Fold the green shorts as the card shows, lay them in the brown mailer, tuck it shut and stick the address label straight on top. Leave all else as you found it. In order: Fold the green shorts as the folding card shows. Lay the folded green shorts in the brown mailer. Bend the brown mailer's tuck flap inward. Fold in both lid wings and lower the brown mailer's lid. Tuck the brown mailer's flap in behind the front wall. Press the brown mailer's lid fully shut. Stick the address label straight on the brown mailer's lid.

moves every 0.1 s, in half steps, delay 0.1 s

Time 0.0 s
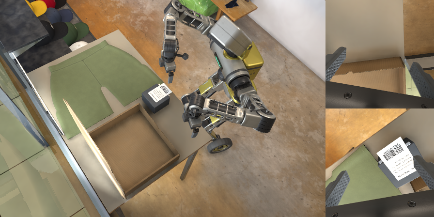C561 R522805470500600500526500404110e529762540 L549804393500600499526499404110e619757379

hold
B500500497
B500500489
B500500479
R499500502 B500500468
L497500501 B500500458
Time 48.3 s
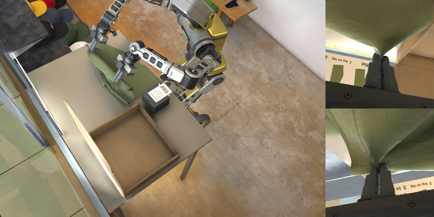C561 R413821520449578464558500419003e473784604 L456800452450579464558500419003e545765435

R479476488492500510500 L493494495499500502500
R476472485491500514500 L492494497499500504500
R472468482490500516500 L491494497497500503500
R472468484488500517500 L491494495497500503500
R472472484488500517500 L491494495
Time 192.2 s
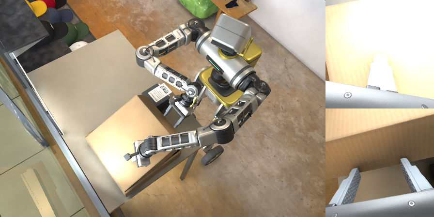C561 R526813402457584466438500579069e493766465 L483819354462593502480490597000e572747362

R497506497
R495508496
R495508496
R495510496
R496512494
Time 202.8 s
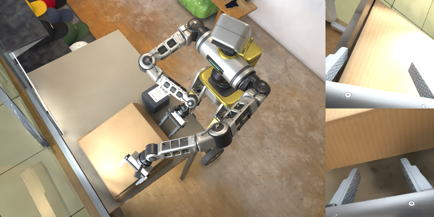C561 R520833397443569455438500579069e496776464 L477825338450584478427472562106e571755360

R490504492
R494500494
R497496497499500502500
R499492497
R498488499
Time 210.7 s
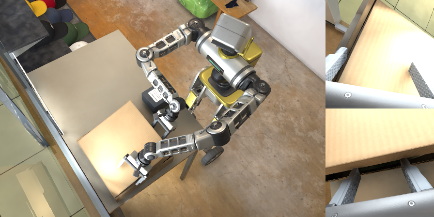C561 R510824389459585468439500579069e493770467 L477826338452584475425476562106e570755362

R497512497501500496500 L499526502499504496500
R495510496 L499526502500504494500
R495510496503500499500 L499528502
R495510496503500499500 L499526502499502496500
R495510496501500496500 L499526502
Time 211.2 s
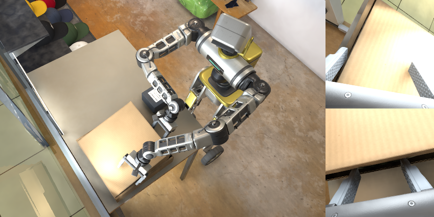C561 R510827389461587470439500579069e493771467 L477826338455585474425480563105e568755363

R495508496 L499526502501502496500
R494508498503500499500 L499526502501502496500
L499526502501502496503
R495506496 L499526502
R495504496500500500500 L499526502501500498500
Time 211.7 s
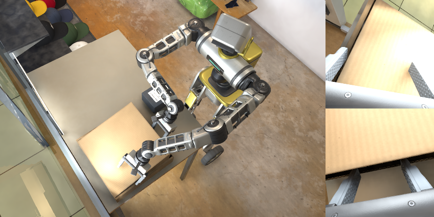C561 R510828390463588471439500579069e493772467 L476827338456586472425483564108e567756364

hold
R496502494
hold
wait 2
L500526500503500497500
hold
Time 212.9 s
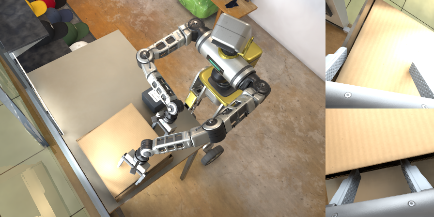C561 R510829389463588471439500579069e493772466 L476827338458586470424485564108e566756366

R500500500 Le499520497
R503500503 L502526501501500496500
R507500505
R508498507
R512494508
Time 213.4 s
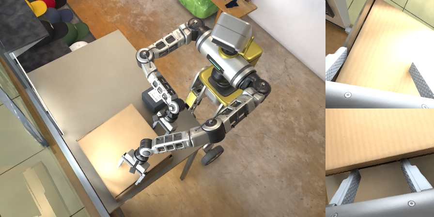C561 R512829391463588471439500579069e493772467 L476827338459586469424488564108e565757366

R511492506
R508490503
R504484501
R502478501501500498500
R500474500
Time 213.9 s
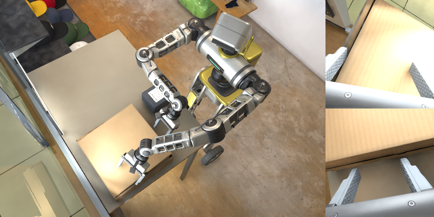C561 R514825393463588471439500579069e493770467 L476827338460586469424488564108e565757366

R498472499
R498474499503500499500
R497476497503500497500
R493478491
R483482488503500497500
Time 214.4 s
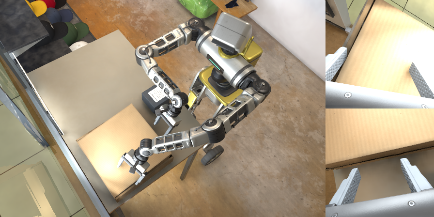C561 R514817393464589472439500579069e492766467 L476827338460586469424488564108e565757366

R479486482503500497500
R476488479503500497500
R475494481501500496500
R475500481501500496500
R477504481
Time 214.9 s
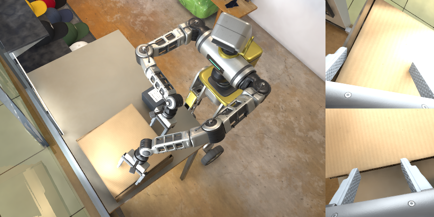C561 R509814389467591474439500579069e492764466 L476827338460586469424488564108e565757366

R481506483
R482508485
R483508488501500498500
R487508489
R492506493
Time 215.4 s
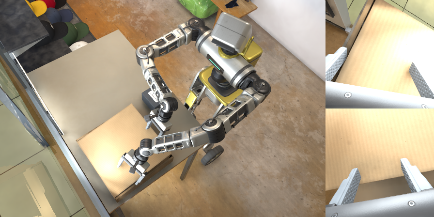C561 R504815385468591475439501579069e493765465 L476827338460586469424488564108e565757366

R495504496
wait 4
R497504497
R496506494
hold
hold
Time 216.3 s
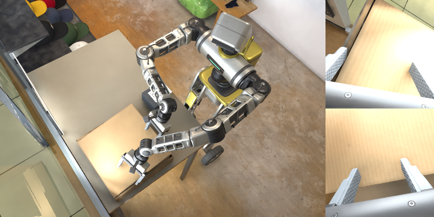C561 R503816384468591475439501579069e493765465 L476827338460586469424488564108e565757366

hold
R498504499
R498508499
R499512497
R499514497
R499514497
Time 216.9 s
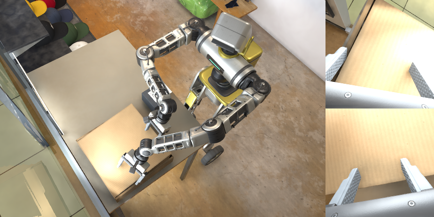C561 R503817384468591474439501579069e494766465 L476827338460586469424488564108e565757366

R498514499
R498514499
R498514499
R496514499
R496516499
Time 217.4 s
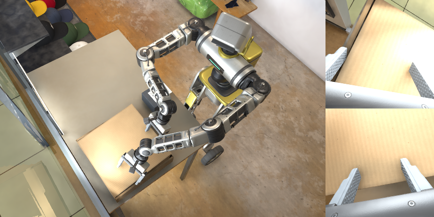C561 R504820384468591474439501579069e494767465 L476827338460586468424489564108e565757366

R499516497
R499516497
R499514497
R499514497
R499514497
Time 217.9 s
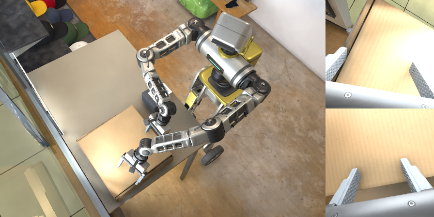C561 R504823384468591475439500579069e494769465 L476828338460586468424489564108e565757367

R499516497
R499516497
R499514497
R499514497
R501514498
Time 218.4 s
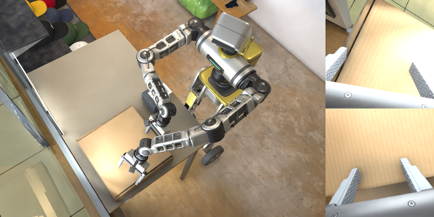C561 R504826384468591475439500579069e494771465 L476828338460586468424489564108e565757367

R501514498
R501512498
R499510497
R499510497
R499510497
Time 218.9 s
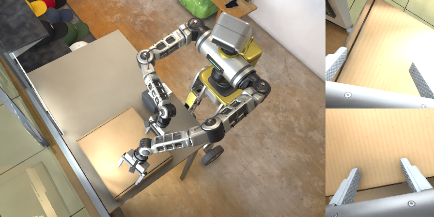C561 R504829385468591475439500579069e494772465 L476828338460586468424489564108e565757367

R499508497
hold
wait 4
R499500497
R499496497 L502520501
R499488497 L503516499
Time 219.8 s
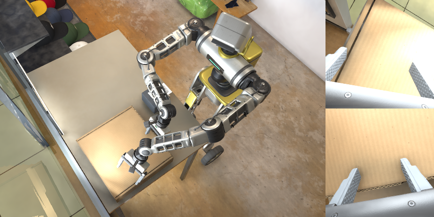C561 R504829385468591475439500579069e495772465 L476828338461586468424489564108e565757367

R498480499500500500497 L503512499
R499474502501502498497 L503508499
R499472502 L503502499506500502497
R499472502 L503498499
R499472504 L504492501504498501500
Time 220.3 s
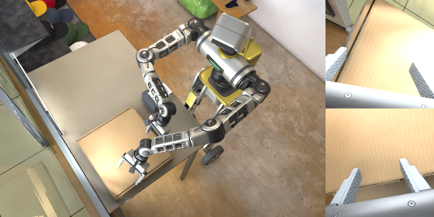C561 R504824385469592475439501580066e494770465 L476827338460587469424488564107e565757366

R498476506e495482502 L502488501
R498480506499498502496e494482504 L501484498
R498482506502496505500 L503486499
R497482509504494508500 L502486501500498500497
R494484511505492510500 L502488501
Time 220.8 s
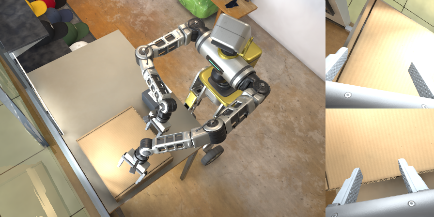C561 R503817386467591475438499579062e493765466 L477824338460587470424487563105e567755365

R488484515504490512496 L502488501
R488484517505488517500 L502488501
R487484519506488519500 L502488501500502500500
R486486523508486520500 L502488501
R483484524510486520495 L503488499500502500497
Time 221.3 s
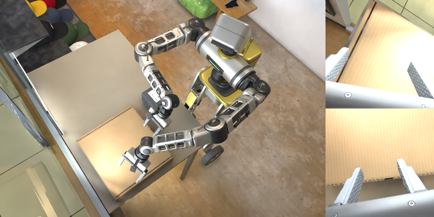C561 R501813390458587476432487572058e491761468 L477821338460587470424487563102e568752364

R483486526509484522500 L502488501500504500500
R482486528508482524500 L504488501498504499497
R482488528510482525500 L504488501498504499500
R480486527510482525495 L506488502498506499497
R480488527510482527500 L506488502498506499500
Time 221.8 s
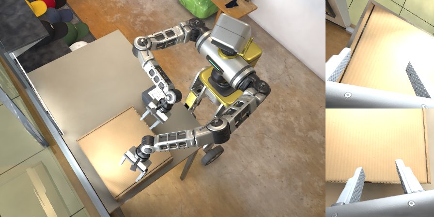C561 R496809398444579475427466559053e489756472 L478818339460587471426488566096e569750363

R482490528510482527500 L506488502498508499497
R483492526510482527500 L508488503498508499500
R483492524510482527496 L509488503498508499497
R485494524510482525500 L509488503498508499500
R485494524510482525500 L511488504499510497497
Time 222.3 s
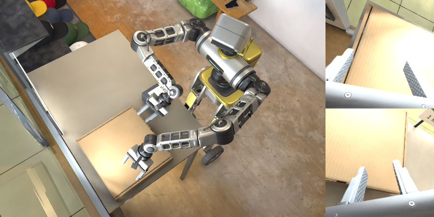C561 R491806405430565471429443542044e488751476 L480814339458586472430489571087e572747361

R486496523510482525500 L511488506499510497500
R488496521509484522497 L511488504498510499497
R488496521509484522500 L513488505498510499500
R488498521509484522500 L515488505498510499497
R488498521508486520500 L515488505498512499500
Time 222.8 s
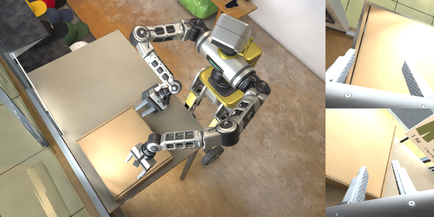C561 R487805411422551464439425524041e487747480 L483811341457586474437491577081e577744358

R490498522508486520496 L515488505496512499497
R490500522508486520500 L516488503497512497500
R489500524508486520500 L517488506497512497497
R489500524506486519500 L517488506498510499500
R491500525506486519497 L517490506498512499497
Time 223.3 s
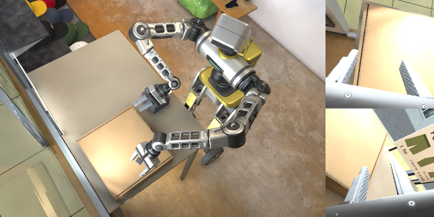C561 R485804417419539456452413510037e486744484 L488807342455586477446495584072e582741355

R492502523509488518500 L520490505498512499500
R492502523509488518500e493502519 L519488507497512497497
R491504525506486519500e490518528 L519488507497510497500
R491506525506486519497e488526534 L519488507498510499497
R492506523507488517500e487522538 L521488505498510499500
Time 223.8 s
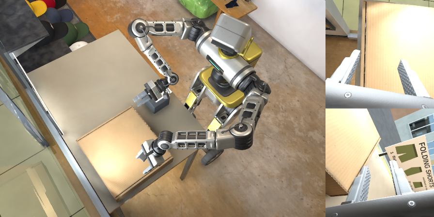C561 R482805424419528448468405499034e484745490 L493804344454586479455498589066e588738353

R493504521507488517500e489520538 L521490507498510499497
R493506519507488515500e492516533 L517492506499510497500
R494506517504490512500e494512530 L513492505499508497497
R496506511503494510500e495512521 L509494503
R499504508502496507500e497512514 L508498503498502499497
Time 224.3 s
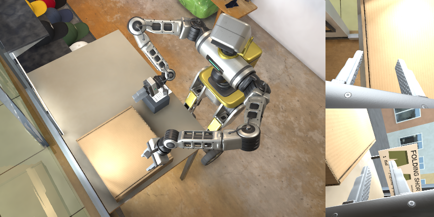C561 R480806429422519440483402491031e482750499 L498801345453587482463500593057e593736351

Re499510510
L501498498500502500497
hold
R500500500 L500500500500500500497
hold
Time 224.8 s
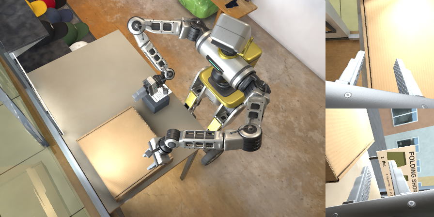C561 R480807430423517439486402490031e481752501 L499801345453587482465500594051e594736351

L500500500500500500497
L500500500
L500500500500500500497
R500498500
R501498503
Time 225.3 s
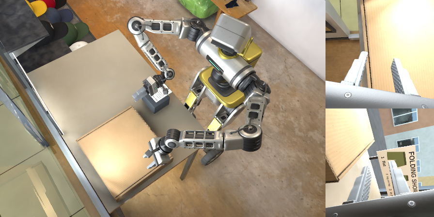C561 R480807430423518439486402490031e481752501 L499801345453587482465500594042e594736351

hold
hold
hold
L500500500500500500497 B497500500
L500500500500500500497 B488500500
B474500500
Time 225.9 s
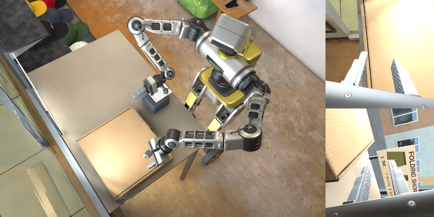C561 R481807431423518439486402490031e482752502 L499801346453587482465500594040e594736351

B461500500
B450500500
R502498501 B443500501
B439500501
B439500500
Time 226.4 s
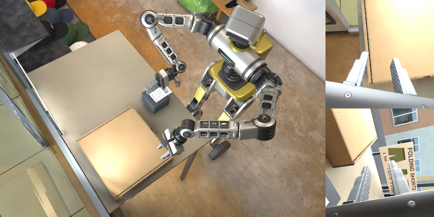C561 R498807443423518439486402490031e499752515 L517801358453587482465500594039e612736364

B441500500
B447500500
B456500500
R498502499502500501500 B467500500
B479500501
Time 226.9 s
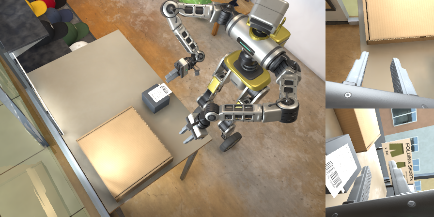C561 R523806461423517439486402490031e524752532 L542801376453586482465500594039e637736382

hold
hold
R497502497
hold
hold
